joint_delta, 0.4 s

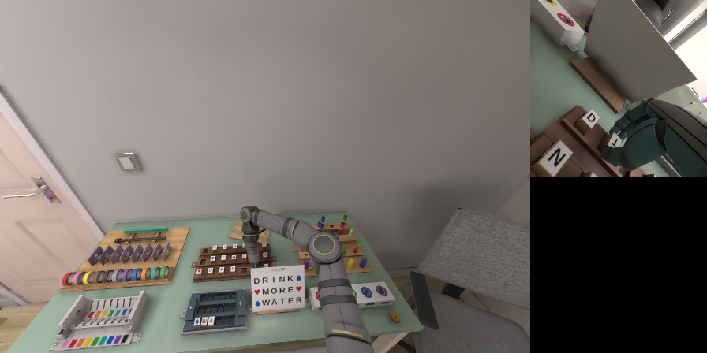R joints 17 81 74 69 -47 103 -130, 436 154 38, 0 0 -100, -100 1 0, 17, tips 13 25 104, 18 54 105, 3 54 105. Torso joints 509. Base. Camera 29 151 723, 84 -8 -53, -9 -100 0

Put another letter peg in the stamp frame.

R494467521505529523525485t502519493i499487496m500493497 B500500500
